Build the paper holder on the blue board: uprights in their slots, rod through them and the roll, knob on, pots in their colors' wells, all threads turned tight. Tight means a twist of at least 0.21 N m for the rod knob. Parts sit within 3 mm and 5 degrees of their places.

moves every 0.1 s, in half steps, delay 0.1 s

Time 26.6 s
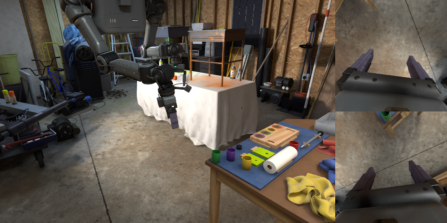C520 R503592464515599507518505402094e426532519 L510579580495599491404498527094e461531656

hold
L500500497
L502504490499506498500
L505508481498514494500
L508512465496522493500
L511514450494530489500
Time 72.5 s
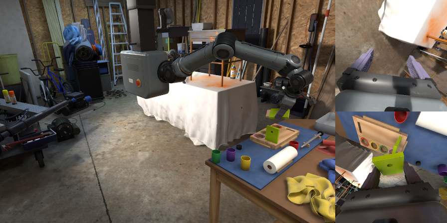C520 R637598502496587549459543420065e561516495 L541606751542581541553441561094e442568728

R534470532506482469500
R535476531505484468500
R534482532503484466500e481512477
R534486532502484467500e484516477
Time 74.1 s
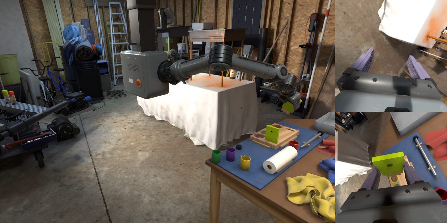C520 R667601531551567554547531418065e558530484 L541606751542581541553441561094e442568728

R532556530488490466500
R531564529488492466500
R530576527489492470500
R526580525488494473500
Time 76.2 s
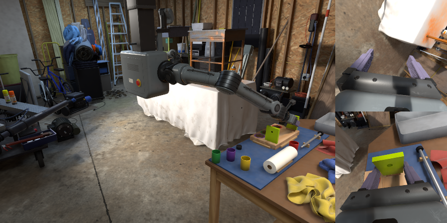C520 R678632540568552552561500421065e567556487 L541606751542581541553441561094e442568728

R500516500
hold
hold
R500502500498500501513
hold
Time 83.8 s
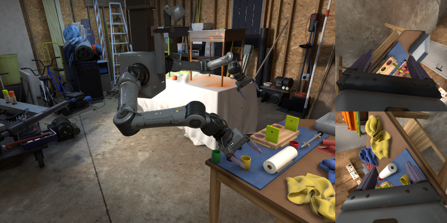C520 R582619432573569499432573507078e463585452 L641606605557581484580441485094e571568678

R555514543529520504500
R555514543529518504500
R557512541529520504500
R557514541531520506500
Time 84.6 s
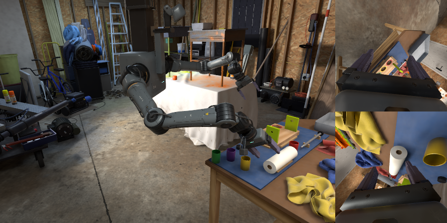C520 R607626451568573511436551558078e492588464 L641606605557581484580441485094e571568678

R552518538525518508500
R540516530521514506500
R526512520514510504500
R512506508507506502500
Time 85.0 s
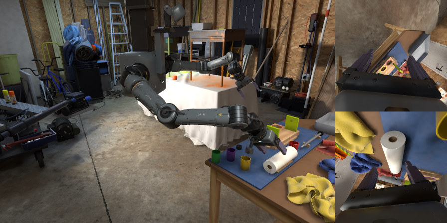C520 R617629459565574516442536573078e502586471 L641606605557581484580441485094e571568678

hold
hold
R500500500
R500500500
R500498500 L500498500
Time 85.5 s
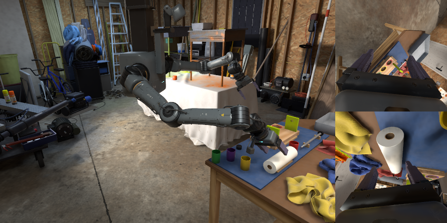C520 R618630459565574516443534575078e503586471 L641606605557581484580441485094e571568678

Re500506497 Le503492503
Re502514496 Le504490505
Re502518496 Le504494502
R500498500e503518497 Le504494502
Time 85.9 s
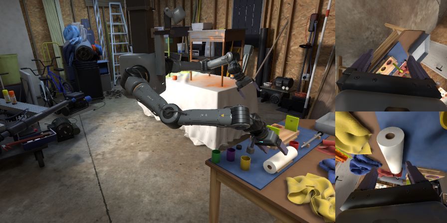C520 R618630459565574516443534575078e503589470 L641606604557581484580441485094e571567678

Re505520496 Le501494502
Re505522496 Le501494502
Re505520496 Le500496500
R500500500e506518498 Le500498500
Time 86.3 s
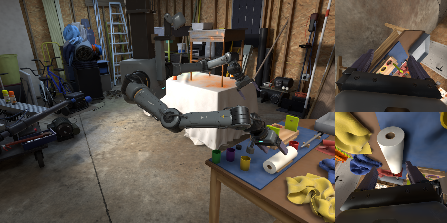C520 R618630459565574516443534575078e504593470 L641606604557581484579441485094e572566679

Re504516499 L500500500e499498498
Re504514499 Le499500498
R501500502 L500500500
R500502500e502506499 L500502500e500500500
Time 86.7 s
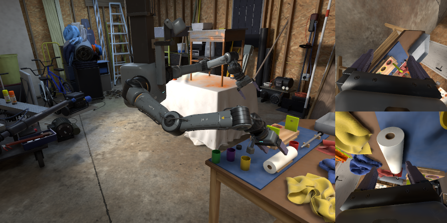C520 R618630459565574516443534575078e505596469 L641606605557581484580441485094e572566679

R500502500
hold
hold
hold
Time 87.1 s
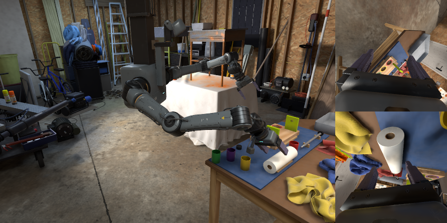C520 R618630459565574516443534575078e505597469 L641606605557581484580441485094e571566679

hold
R501502502
hold
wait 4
R505518503
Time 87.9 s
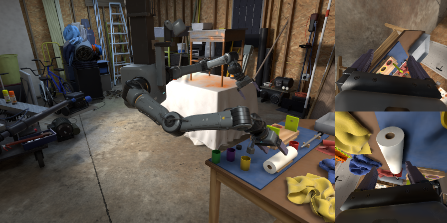C520 R618630459565574516443534575078e505597469 L641606605557581484580441485094e572566679

R511536504
R514544504
R514542504
R513536503499502498500
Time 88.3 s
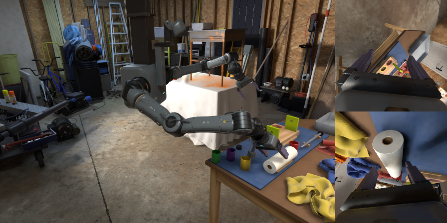C520 R621638460565574516443534575078e507599472 L641606605557581484580441485094e572566679

R513530503
R507520502
hold
hold
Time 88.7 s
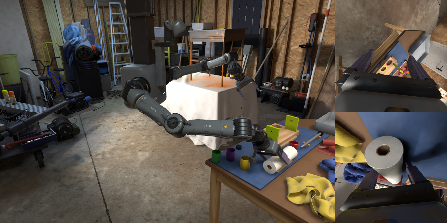C520 R623643461566574515444535575078e507600473 L641606605557581484580441485094e572566679

hold
R500500497500500500460
R500500500502500499460
R500500500502500499460
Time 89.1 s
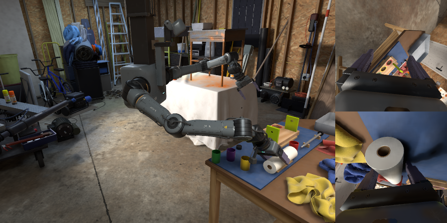C520 R623643461566574516444535575078e507600473 L641606605557581484580441485094e572566679

hold
R500498500498500501460
R500500500498500501460
R500500500500500500490
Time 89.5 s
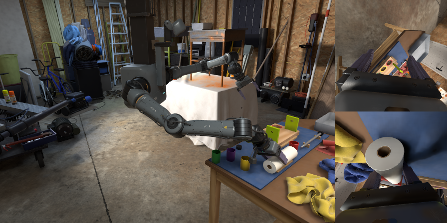C520 R623643461566574515444535575059e507600473 L641606605557581484580441485094e572566679

R500500500500500500490
R500498500500500500490
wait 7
R503498500
hold
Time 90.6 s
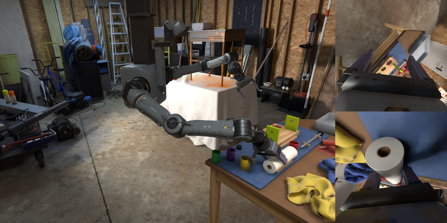C520 R623643461566573516444534575059e507600473 L641606605557581484580441485094e572566679

hold
R500498500500500500500
hold
R500494500 L502500499499500498500
R500472500 L507502496498500491500e495498512
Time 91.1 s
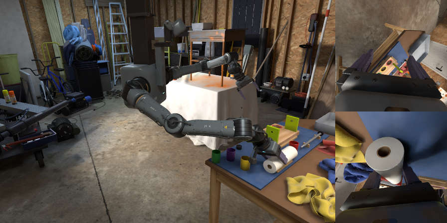C520 R623643461566574515444534575059e507600473 L641606604557581484579441485094e571566679

R500446500 L515506496496500483500e491496520
R493422498498502501500 L522510492491500474500
R480410501494504502500 L527514488489500468500
R454414504488508504500 L525512490491500466500
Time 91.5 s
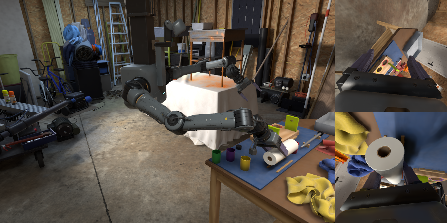C520 R621628461565575513444536575059e507595471 L645608603571568480567427488094e569569684

R430432506482514507500e459502466 L524512491491500466500
R417448509481516508500e450492458 L518510493491502474500e484534528
R414456511479516509500e445462449 L512506496493502482500
R415466510479516509500e442428444 L507502496497500490500
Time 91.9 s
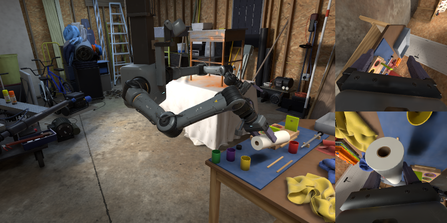C520 R603615463561579493451544575059e497592461 L649610601582552477551415492094e566575690

R417476509480516511500e439402447
R423490506485514510500e450408464
R437502505488512507500e463434476
R461504503491508505500e481458490
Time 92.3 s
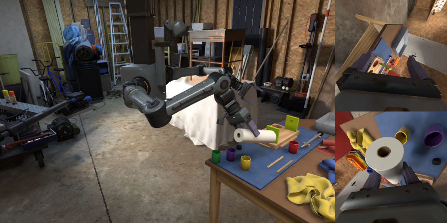C520 R587612464554581476456551574059e486574453 L650611601583550477550414493094e566576690

R486502501e495482497
hold
R502498499
hold
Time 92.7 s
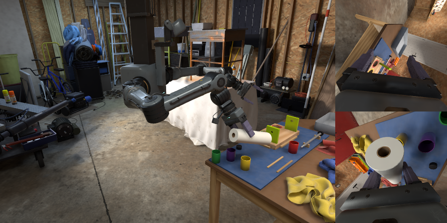C520 R585613465553581474457552574059e485572452 L650610601583550477550414493094e566575690

hold
hold
R500498500
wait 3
B500500496
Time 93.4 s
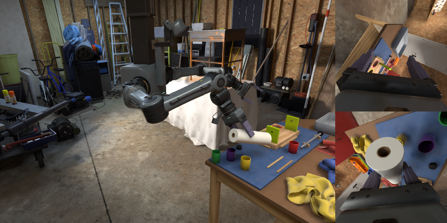C520 R585613465553581474457552574059e485572452 L650610601583550477550414493094e566575690

B500500488
B500500480
B500500473
B500500466
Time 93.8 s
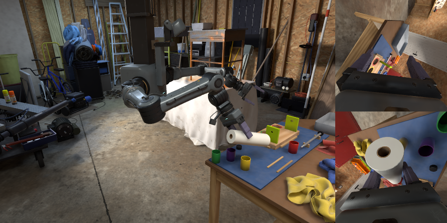C520 R580613459551581472460552576059e477572451 L650610593582550473550414491094e571575684

B500500459
L500500500 B500500452
B500500446
B500500441
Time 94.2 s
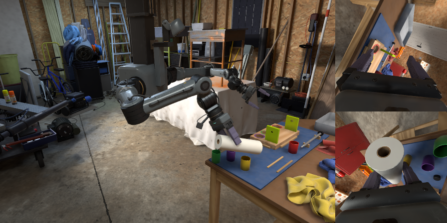C520 R561613445547581465471552580059e457572451 L649610568578550462548414484094e584575667

B500500436
B500500431
B500500427
B500500424
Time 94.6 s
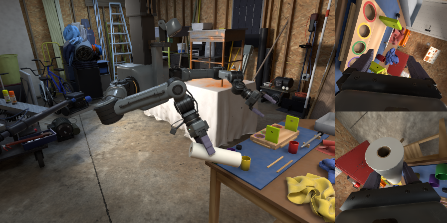C520 R529613428539581456488552585059e427572455 L640610530568550447544414475094e597575640

B500500422
B500500420
B500500419
B500500419
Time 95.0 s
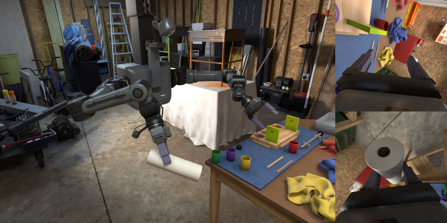C520 R487613417527581448509552585059e395572468 L620610489554550432536414465094e605575605

B500500420
B500500421
B500500423
B500500426
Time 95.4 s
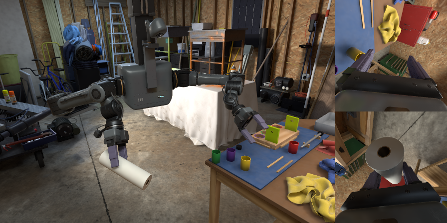C520 R443613416514581443529552580059e367572488 L590610453535550421526414457094e604575570

B500500429
B500500433
B500500438
B500500443
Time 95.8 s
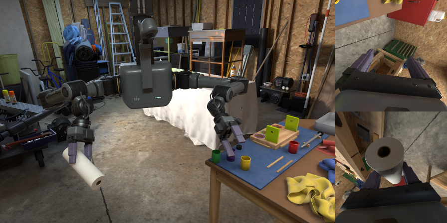C520 R406613424501581441546552572059e347572511 L557611429517550415516414452094e597575541

B500500449
B500500455
B500500462
B500500469
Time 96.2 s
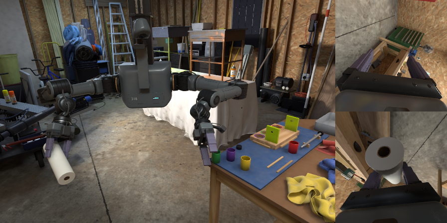C520 R381613435492581442556552564059e337572528 L531611417504550414509414450094e588575522

B500500476
B500500484
B500500492
hold
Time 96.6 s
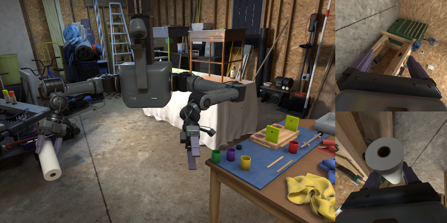C520 R371613441488581443560552561059e334572535 L519611413499550414506414450094e584575516

hold
L523496512503498500460
L547494526507494499460
L572492537513492500460
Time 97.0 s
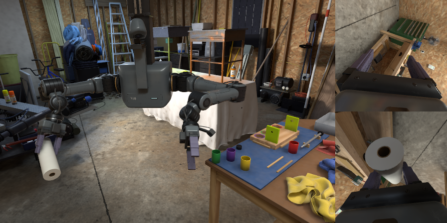C520 R371613441488581443560552560059e334572534 L523610415500551414506414449094e587575519

L586496546516490500500
L593498551516488500500
L596502554516488500500
L596502554517488499500
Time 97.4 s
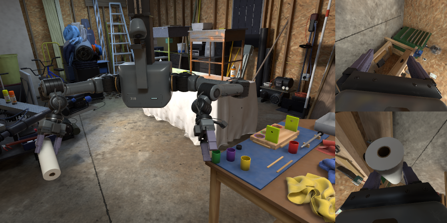C520 R371613441488581443561552561059e334572534 L542609425506560420511420440094e595573530

L596504551516488497460
L596506551514488499460
L594508552516488500466
L594508552517488499500
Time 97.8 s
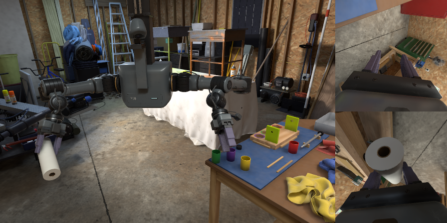C520 R371613441488581443561552560059e334572534 L563610437513569429516428433041e602572543

L594508552516488497500
L594510552514488499500
L596512554514488499500
L594512552514486499500
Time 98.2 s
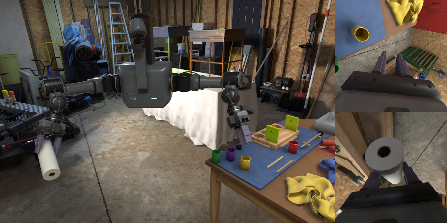C520 R371613441488581443561552560059e334572534 L584612449520577439522436426029e606571556

L594512552514486499500
L594514552515488496500
L594514552515488496500
L593516553514486499500e505502535
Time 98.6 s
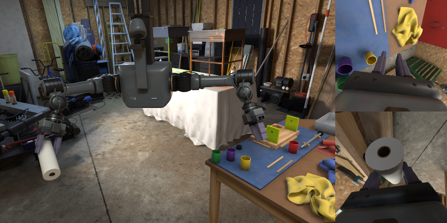C520 R371613441488581443561552560059e334572534 L605615462527582450528444422029e607570565

L593516553514486499500e506506529
L593516553513488497500
L594518552513488497500
L593520553515486496500e500486518
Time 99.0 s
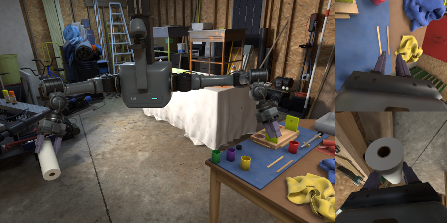C520 R371613441488581443561552560059e334572534 L626619474532587462535452420029e608571571

L591518552513486494500e497476515
L591520552512486496500e499474514
L590522553513488497500e498476507
L591518552512488496500e499474498
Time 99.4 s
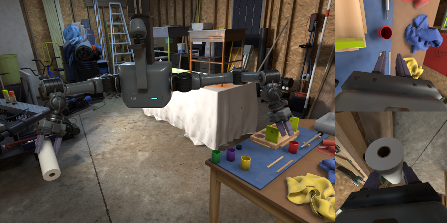C520 R371613441488581443560552561059e334572534 L647624486537589475543459419029e607566574

L593522553513486494500e500486490
L590522550513486494500
L590524550512488496500
L591526552512488496500
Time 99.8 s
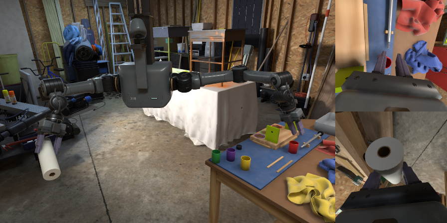C520 R371613441488581443561552560059e334572534 L667628498542590488549466420029e607565571

L589528552513488494500
L585530547513488494500
L578532542511488494500
L561528533509490495500
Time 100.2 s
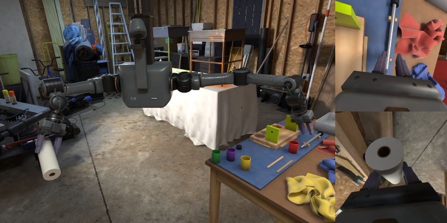C520 R371613441488581443561552560059e334572534 L687635510545589501556472422029e607570562

L542520523
L519510510503498497500
L507502502
hold
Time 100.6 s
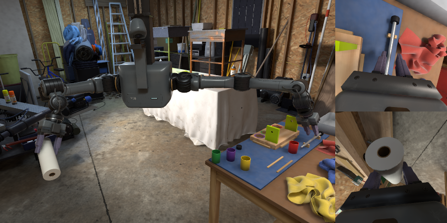C520 R371613441488581443561552560059e334572534 L694638515547588506558474423029e606573557

hold
hold
L499500498
hold
hold
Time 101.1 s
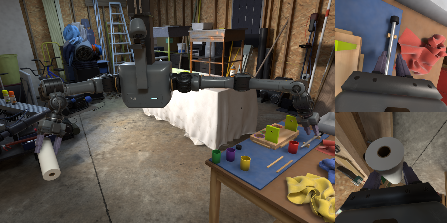C520 R371613441488581443561552560059e334572534 L694638514547588506558474423029e606573557

hold
hold
L499500498
hold
L499500498
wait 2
L502518499
L504536499500498500500
L506540501
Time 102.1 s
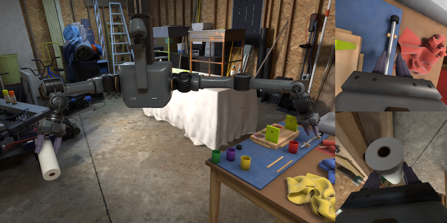C520 R371613441488581443561552561059e334572534 L695641514547588506558474423029e606574556

L507532499
R500498500 L504518499
hold
hold
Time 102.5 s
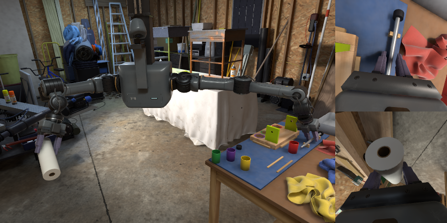C520 R371613441488581443561552560059e334572534 L696647514547588506559474423029e605576554

L500500500500500500472
hold
hold
hold
hold
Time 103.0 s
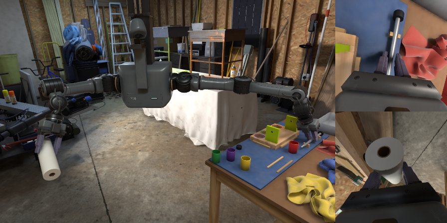C520 R371613441488581443561552560059e334572534 L696647514547588506559474423012e605576554

hold
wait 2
R500470500e500468503 L499474498
R500444500e501440504 L495448497
R499438498e506442501 L481432487497504503500
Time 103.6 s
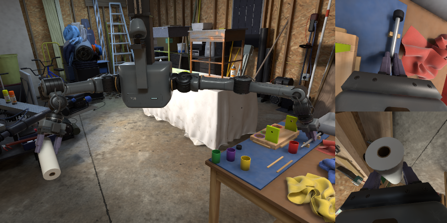C520 R371609441488581442560552560059e334565535 L695643514547588506559474423011e606574555

R500450500e504454505 L461430475495508504500
R500468500e503472503 L438442463494512502500
Re500492503 L418460453493514504500
L407472449489516506500
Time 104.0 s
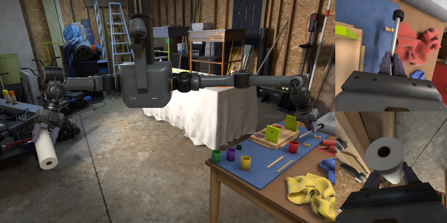C520 R371600441488581443561552561059e335559535 L685630508546589500554472420011e607568565

L406474448489518506500e505490535
L407476447489518506500e502488524
R502498499 L406476445489516506500e500480516
L404480446491516505500e497474513
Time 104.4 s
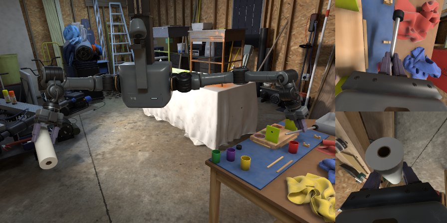C520 R371600441488581443560552561059e335559535 L665624496541590487544467416011e607564571

L405480444490518503500e496470508
L405480444490518503500e495468504
L405480444488518504500e496472501
L405482444488518504500e495472497
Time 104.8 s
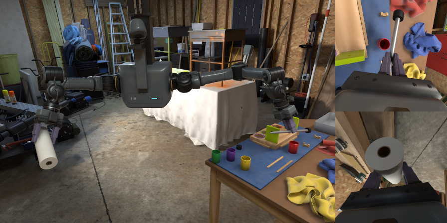C520 R371600441488581443560552560059e335559535 L644619484537589475534462414011e606558573

L405482444488518504500e494470492
L403484445490518503500e495478484
L402484443488516502500e495486478
L402486443488516502500e498500476
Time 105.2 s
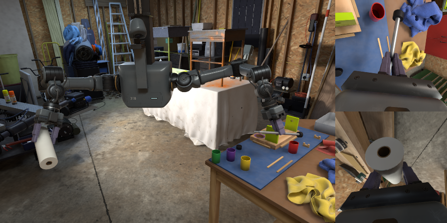C520 R371600441488581443560552561059e335559535 L623615472531588463523455414011e605553569

L406486445488518502500e497498474
L406486445487518500500e493488469
L404488446487516500500e494494464
L405488444487516500500e491492461
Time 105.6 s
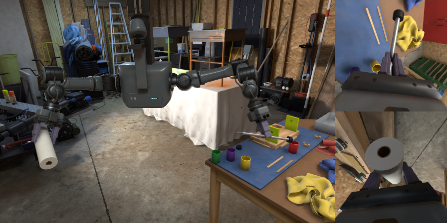C520 R371600441488581443560552561059e335559535 L602613459526584452512447416011e604552562

L406488445487518500500e484472461
L406486445487518500500
L405486444487516500500e475460453
L405490444486516499500
